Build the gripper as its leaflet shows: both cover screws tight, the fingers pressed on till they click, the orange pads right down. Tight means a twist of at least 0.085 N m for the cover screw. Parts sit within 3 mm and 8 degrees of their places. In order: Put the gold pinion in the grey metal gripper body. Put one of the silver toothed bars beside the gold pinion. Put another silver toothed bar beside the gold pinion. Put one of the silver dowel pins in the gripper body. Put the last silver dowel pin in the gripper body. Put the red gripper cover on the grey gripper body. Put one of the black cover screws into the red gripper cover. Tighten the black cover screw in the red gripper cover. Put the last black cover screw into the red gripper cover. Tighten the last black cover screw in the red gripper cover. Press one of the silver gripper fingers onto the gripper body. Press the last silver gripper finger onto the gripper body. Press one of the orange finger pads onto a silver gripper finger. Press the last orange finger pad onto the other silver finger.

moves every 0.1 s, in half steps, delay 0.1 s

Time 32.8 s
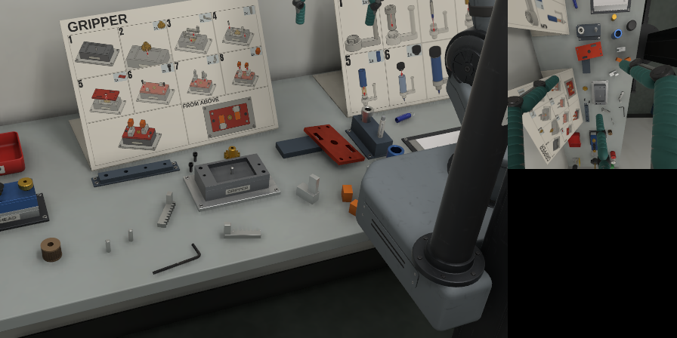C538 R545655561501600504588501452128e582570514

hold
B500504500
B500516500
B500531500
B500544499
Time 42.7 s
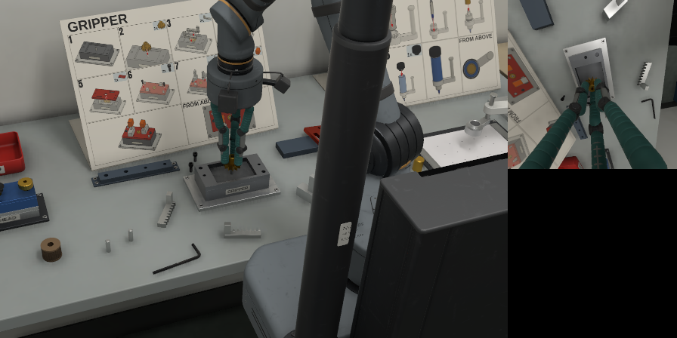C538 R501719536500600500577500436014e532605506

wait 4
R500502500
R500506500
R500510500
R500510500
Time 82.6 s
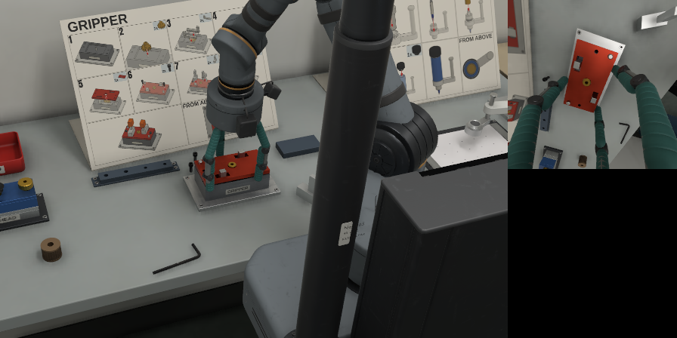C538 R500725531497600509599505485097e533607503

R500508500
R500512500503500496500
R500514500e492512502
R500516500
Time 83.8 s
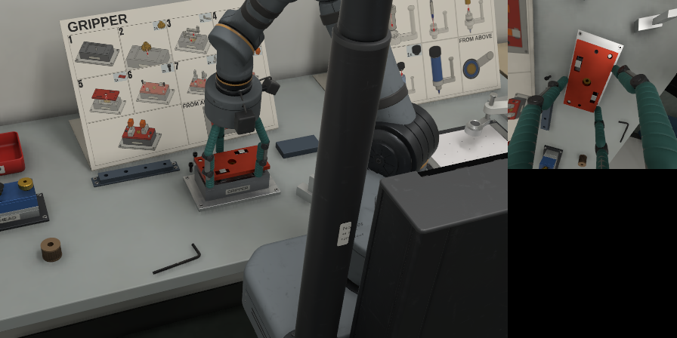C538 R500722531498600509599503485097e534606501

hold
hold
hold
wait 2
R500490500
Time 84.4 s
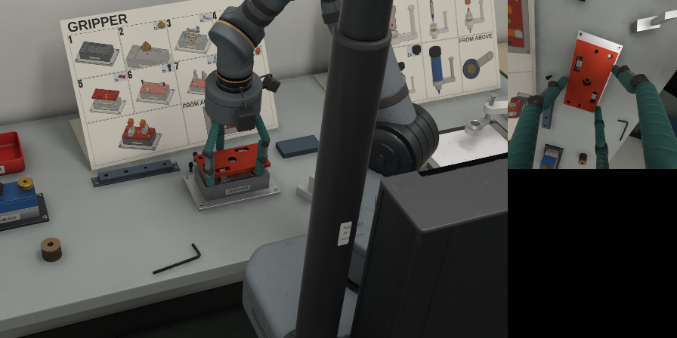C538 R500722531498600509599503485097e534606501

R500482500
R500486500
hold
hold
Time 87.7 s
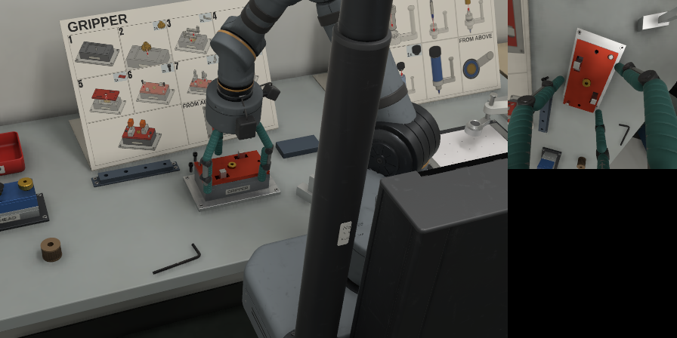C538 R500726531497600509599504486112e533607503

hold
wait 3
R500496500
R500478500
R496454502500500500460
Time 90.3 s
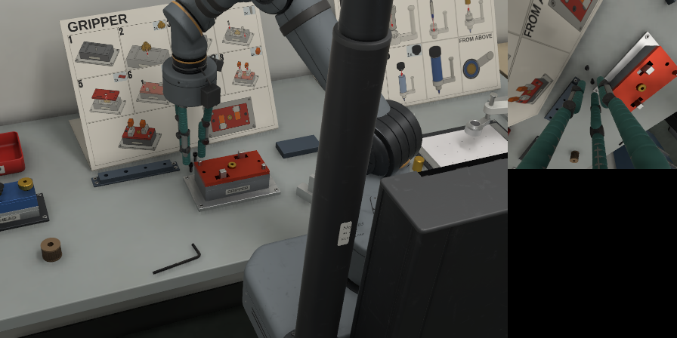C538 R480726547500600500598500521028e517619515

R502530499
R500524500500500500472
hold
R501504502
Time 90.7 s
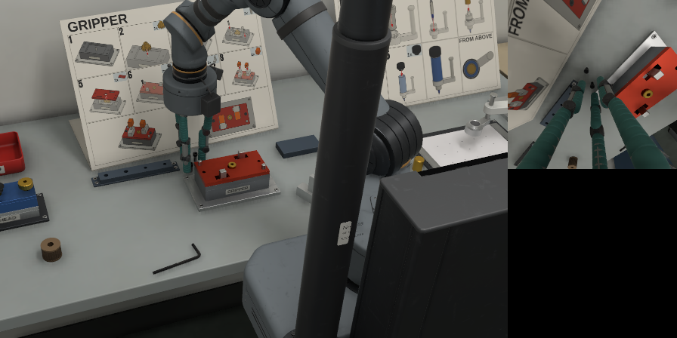C538 R481731547500600500598500522028e515621517

hold
hold
hold
hold
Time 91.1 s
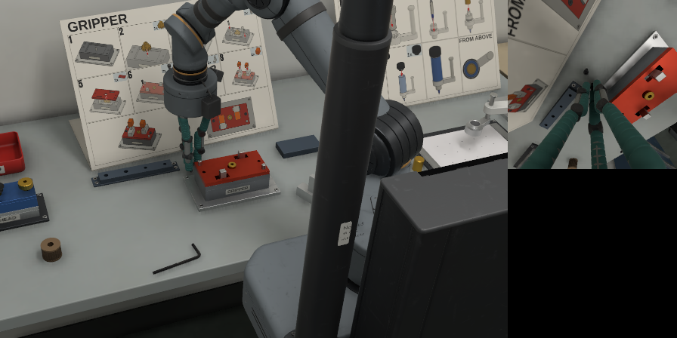C538 R481732547500600500598500522009e515622517

hold
R500496500
R499474498
R501448497500498500500
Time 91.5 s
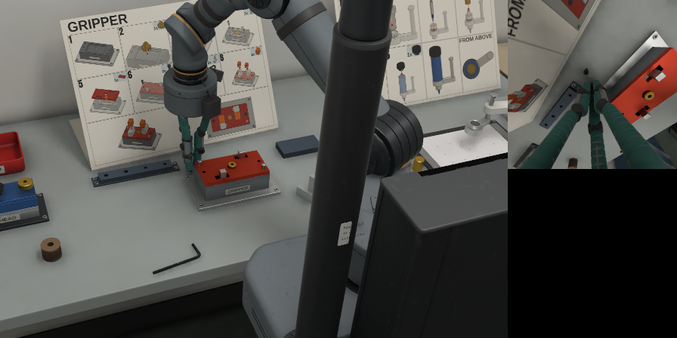C538 R481732547500600500598500522008e515621517

R505418491500494500500
R510400480500486500500
R519402457499472498500
R526422439497462499500
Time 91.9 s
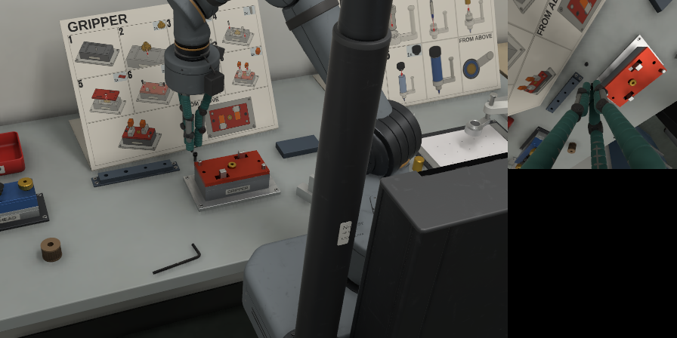C538 R482716545499600501596500527008e521613511

R528476440497462499500
R524530448498468496500e525506483
R517554465498478496500e513522498
R509550482498488501500
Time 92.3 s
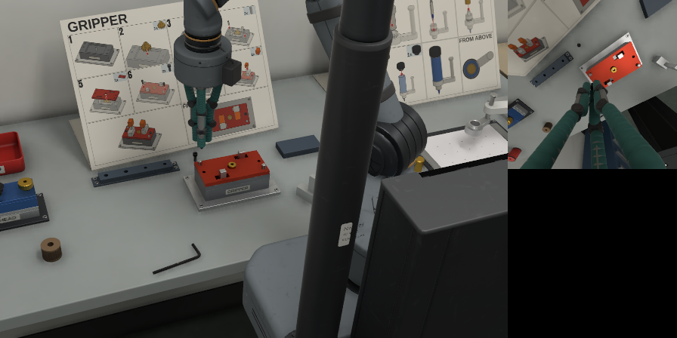C538 R487709533500600501586499551008e529607503

R504536494
R499524498
R498512501
R500504500
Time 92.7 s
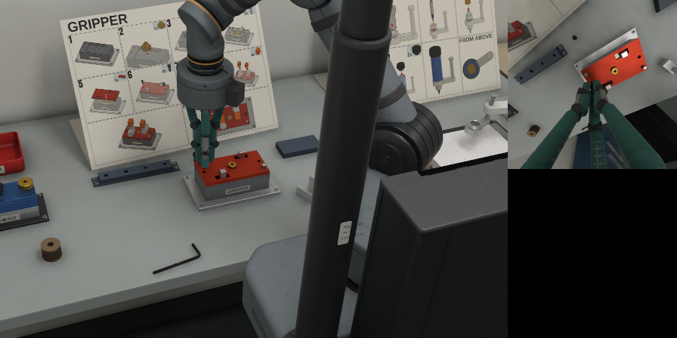C538 R488717531500600500583500556008e529610504

hold
hold
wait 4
R498502501
R498504501
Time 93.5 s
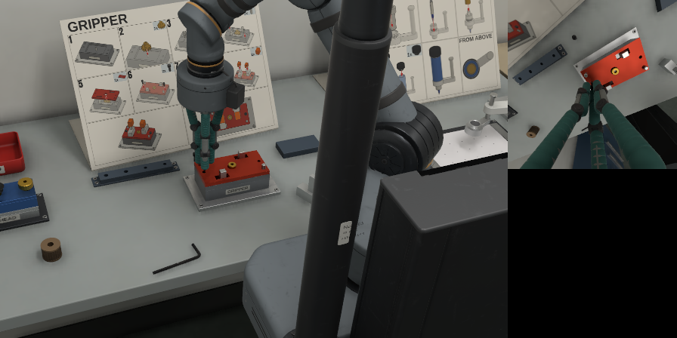C538 R488718531500600500583500555008e529611504

R500508500
R499510498
R499512498
R500512500
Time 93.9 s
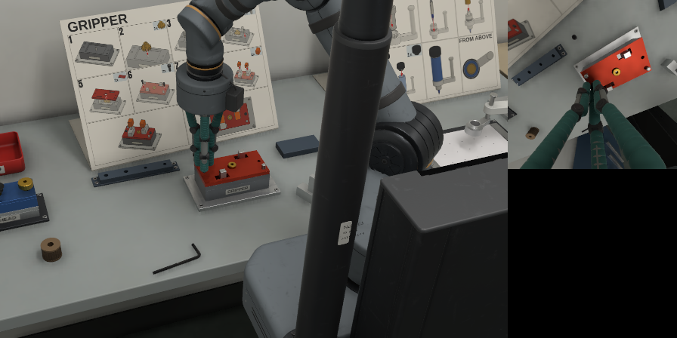C538 R488720531500600500583500555008e528611505

R501512502
R501510502
R500506500
hold
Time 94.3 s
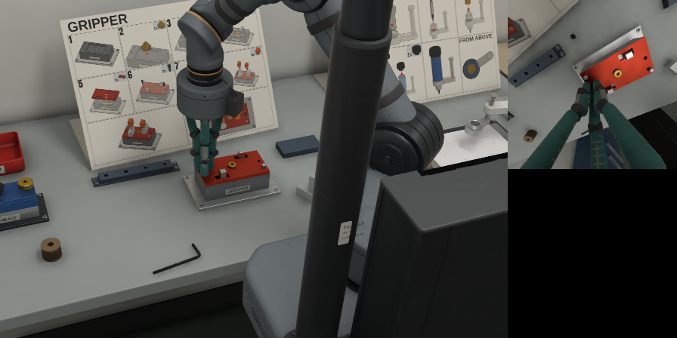C538 R488722531500600500583500555008e527612505

hold
R500500500500532500500
R500500500500566500500
R500500500500590500500
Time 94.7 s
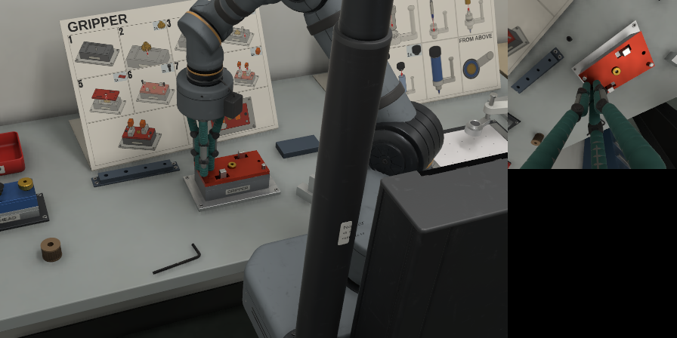C538 R488722531500600500591500541008e527612505

R500500500499602498500
R500500500499608498500
R500500500500610500500
R500500500500610500500
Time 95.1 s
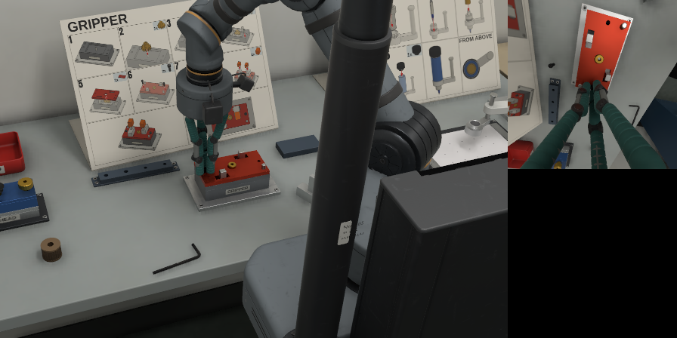C538 R488722531500600500594500467008e526612505

R500500500499610498500
R500500500499610498500e503506501
R500500500500610500500
R500500500500610500500
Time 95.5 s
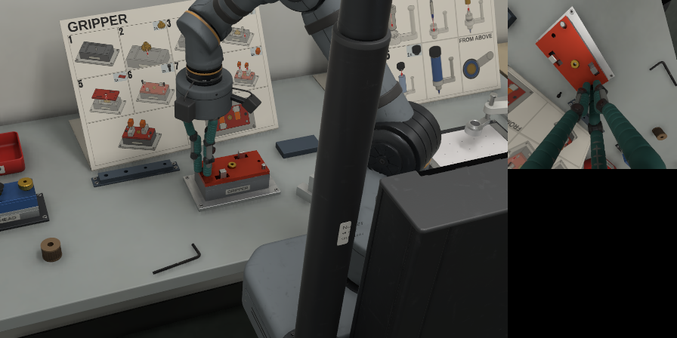C538 R488722531500600500540499408008e526612505

R500500500500610500500
R500500500500610500500
R498500501500610500500
R498500501499610498500
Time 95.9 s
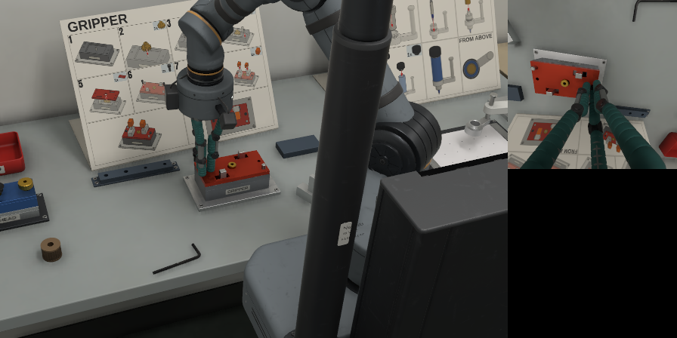C538 R488722531500600500460499409008e527612505

R498502501502610499500
R498502501502612499500
R498502501500610500500e504504500
R498502501500610500500
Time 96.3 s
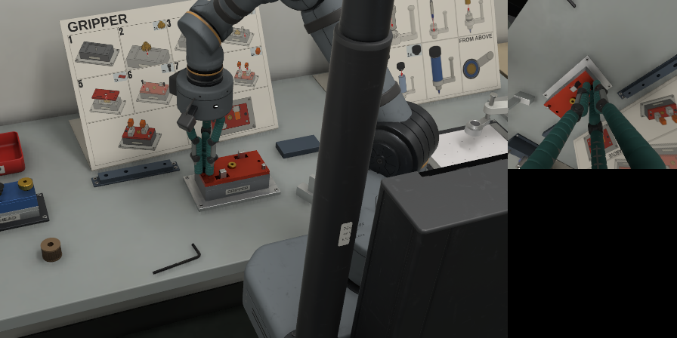C538 R488722531500600500405500468008e526612505

R498502501500610500500
R498502501500610500500
R498502501502610499500
R498502501502610499500
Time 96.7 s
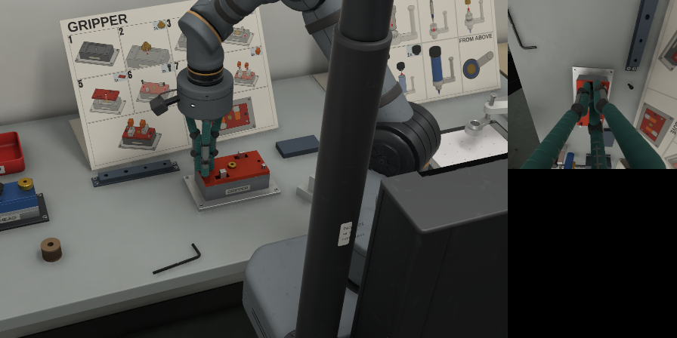C538 R488722531500600500412500548008e526612506

R498502501500610500500
R498502501500610500500
R498502501500610500500
R498502501502610499500e504506498
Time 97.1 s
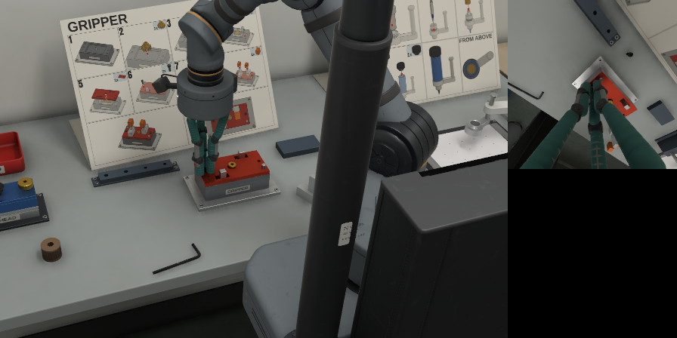C538 R488722531500600500476500597008e526612505

R498502501501608497500
R500502500500588500500
R500502500500562500500
R500502500500534500500
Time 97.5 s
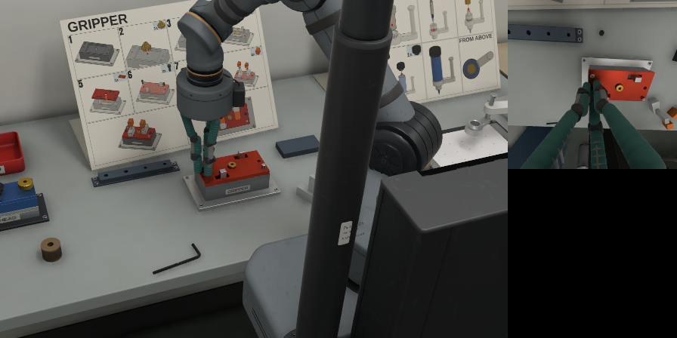C538 R488722531500600500545500589008e526612505

hold
hold
hold
R500502500500500500510
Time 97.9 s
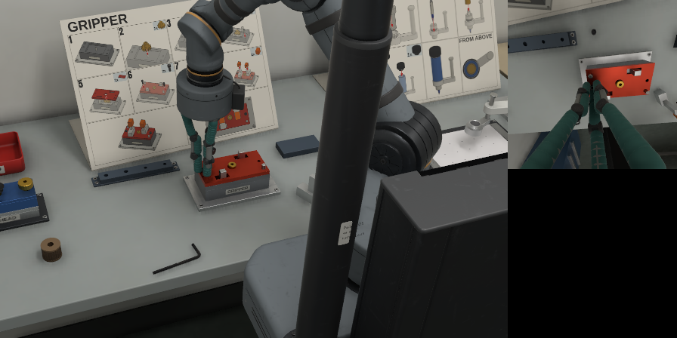C538 R488722531500600500553500584008e526612505

R500502500500500500506
hold
hold
R500492500500496500500
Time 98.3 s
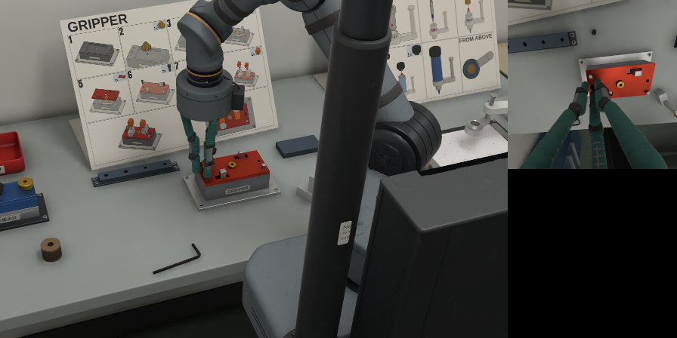C538 R488723531500600500554500584015e526612505

R500480500500492500500
R500478500500472500500
R500488500500444500500
R501498502500418500500
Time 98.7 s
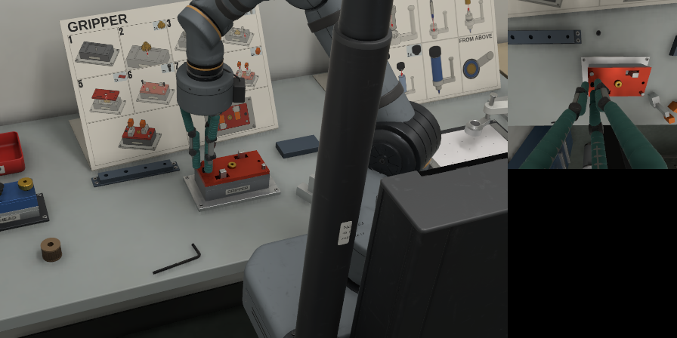C538 R488719531500600500540500592015e528611504

R501500502500398500500
R500500500500388500500
R499500498498384501500
R500500500498382501500
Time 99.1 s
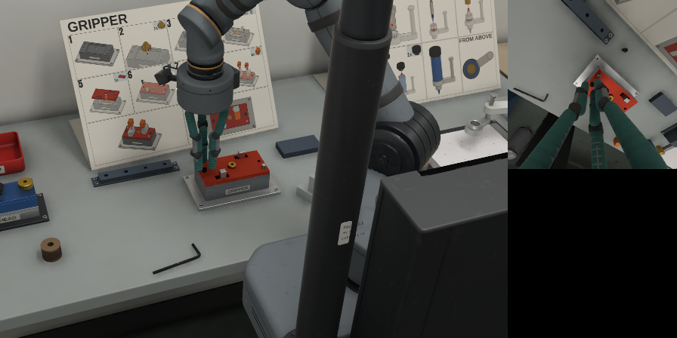C538 R488719531500600500465500594014e528611504

R500500500500384500500
R500500500500384500500
R499500498500384500500
R500500500498384501500
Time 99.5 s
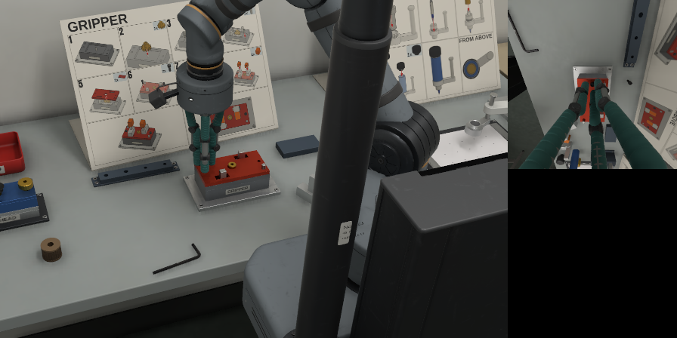C538 R488719531500600500406500534014e527611505

R500500500498382501500
R500500500498384501500
R500500500501384502500
R500500500501384502500
